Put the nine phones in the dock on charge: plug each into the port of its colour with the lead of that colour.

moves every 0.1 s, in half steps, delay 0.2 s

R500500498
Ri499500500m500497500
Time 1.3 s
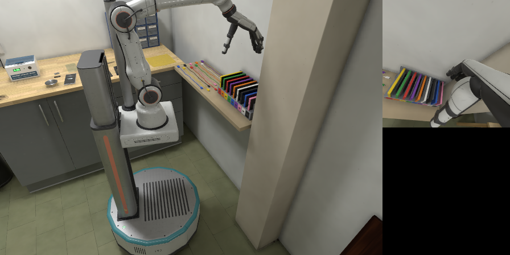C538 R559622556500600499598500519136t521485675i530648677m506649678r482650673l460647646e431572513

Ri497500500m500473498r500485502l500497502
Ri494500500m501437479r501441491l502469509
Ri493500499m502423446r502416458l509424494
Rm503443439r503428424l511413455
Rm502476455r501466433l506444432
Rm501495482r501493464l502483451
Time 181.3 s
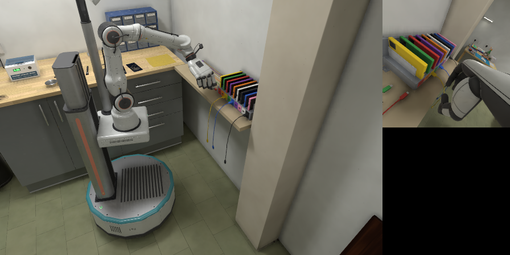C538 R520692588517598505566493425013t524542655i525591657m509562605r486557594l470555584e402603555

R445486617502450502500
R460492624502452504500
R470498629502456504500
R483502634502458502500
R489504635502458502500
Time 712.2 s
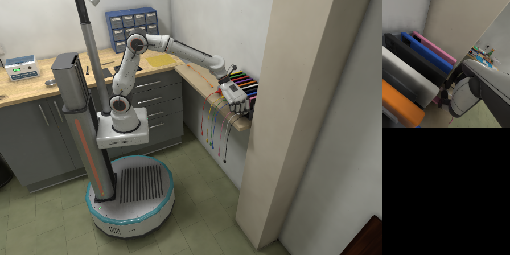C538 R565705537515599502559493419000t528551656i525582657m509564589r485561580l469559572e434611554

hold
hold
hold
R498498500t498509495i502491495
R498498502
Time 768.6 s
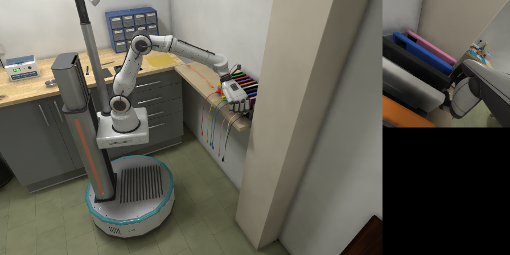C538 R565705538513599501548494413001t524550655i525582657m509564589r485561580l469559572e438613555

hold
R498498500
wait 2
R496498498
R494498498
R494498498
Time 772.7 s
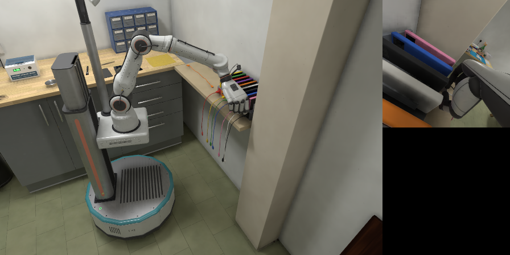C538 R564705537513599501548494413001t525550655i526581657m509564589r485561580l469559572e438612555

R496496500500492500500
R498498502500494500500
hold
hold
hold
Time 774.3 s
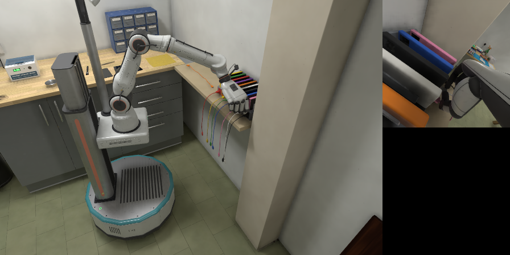C538 R564705538512599501555494417001t525550655i526581657m509564589r485561580l469559572e436611554

hold
hold
R498498498
hold
R498496498
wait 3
R500498498
hold
hold
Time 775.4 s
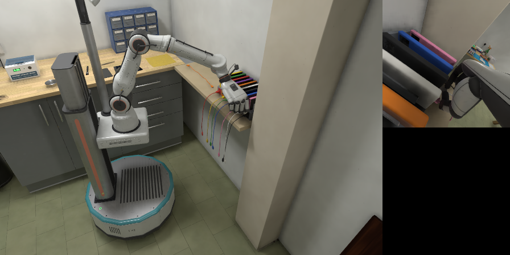C538 R564705537512599501555494417001t525550655i526581657m509564589r485561580l469559572e436611554

hold
R498498498
Rt501509495i501493497
hold
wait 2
R498498500
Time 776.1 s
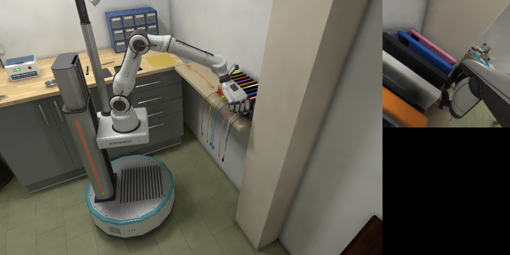C538 R564705537512599501555494417001t525550655i526581657m509564589r485561580l469559572e436611554

R500498502
hold
hold
hold
hold
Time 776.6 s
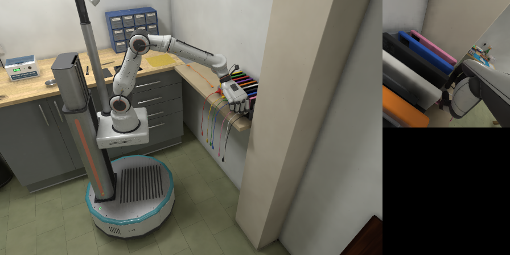C538 R564705537512599501555494417001t525550655i526582657m509564589r485561580l469559572e436612554

hold
R500498500
hold
hold
hold
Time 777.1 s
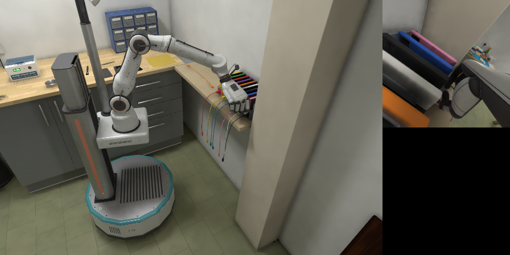C538 R565705537512599501555494417001t524550655i526582657m509564589r485561580l469559572e437612554

R498498500
R496498498
R494498498
hold
R496496498
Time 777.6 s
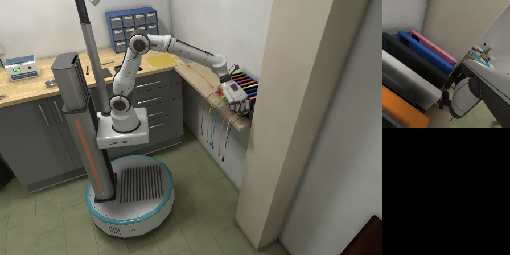C538 R564705537512599501555494417001t524550655i526582657m509564589r485561580l469559572e436612554

hold
R498496500t502508497
R500498500
R500498500
R500498500
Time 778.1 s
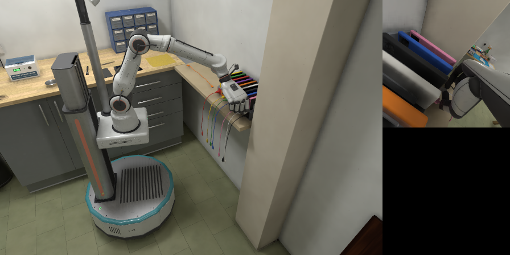C538 R564704537512599501555494417001t525550655i526581657m509564589r485561580l469559572e436611554

hold
R500498500
hold
hold
R498498500
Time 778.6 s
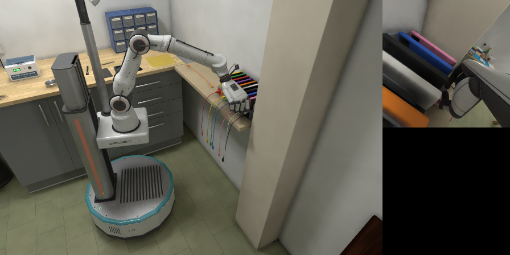C538 R564704537512599501555494417001t525550655i526581657m509564589r485561580l469559572e436612554

R496498498
hold
R496498498
R496498500
R496498500
Rt500507496
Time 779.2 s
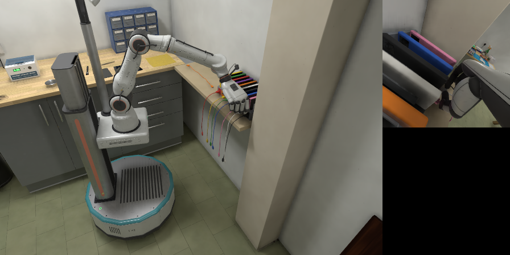C538 R564704537512599501555494417001t525550655i526581657m509564589r485561580l469559572e436611554

R498500500
R500498502
R500498502
R500498500
hold
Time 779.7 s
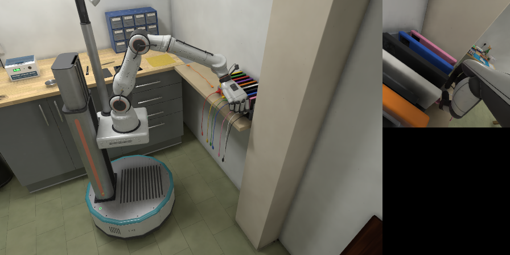C538 R564705538512599501555494417001t525550655i526581657m509564589r485561580l469559572e436611554

hold
hold
R500498500
Ri502492496
hold
hold
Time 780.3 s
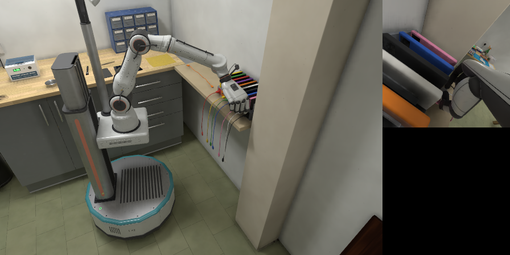C538 R565705538512599501555494417001t525550655i526582657m509564589r485561580l469559572e437612554

hold
hold
R496498500
hold
hold
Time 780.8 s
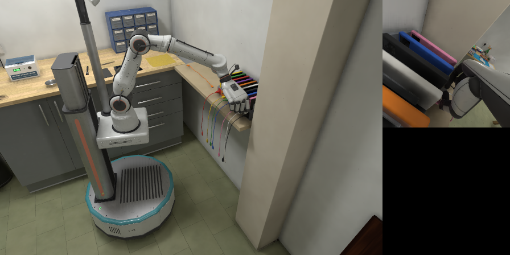C538 R565705538512599501555494417001t525550654i526581657m509564589r485561580l469559572e437612554

hold
R498498498500504500500
R498498498500508500500
R498498500500508500500
R498498500500508500500
